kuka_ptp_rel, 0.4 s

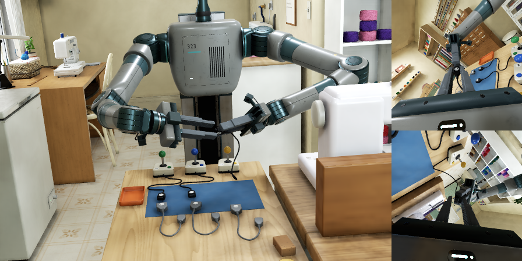R joints 66 20 -50 53 -53 93 144, 686 -30 179, -37 88 -29, -73 -8 68, 30. L joints 75 43 -102 115 -51 -28 -98, 667 2 173, 62 -78 0, -58 -47 -66, 21. Torso joints 652. Camera 2078 -112 587, -96 2 -28, 4 100 -6

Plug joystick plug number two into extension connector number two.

R: PTP_REL {A1 5.91, A2 -1.62, A3 -2.46, A4 -6.05, A5 -6.84, A6 1.98, A7 -12.77}
L: PTP_REL {A1 1.39, A2 -1.99, A3 -2.08, A4 1.07, A5 10.20, A6 -7.57, A7 -2.49}
L: GRIP(0.0)
